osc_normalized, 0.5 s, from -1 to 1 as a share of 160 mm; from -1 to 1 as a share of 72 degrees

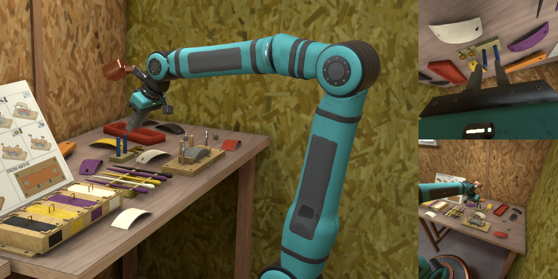R 549 -257 111, 46 -21 -86, 41 91 0, 28. Camera 78 1524 590, 13 -95 -27, -99 -14 3

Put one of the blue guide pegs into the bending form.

[0.098, 0.068, -0.043, -0.006, -0.012, -0.008, 0.49]
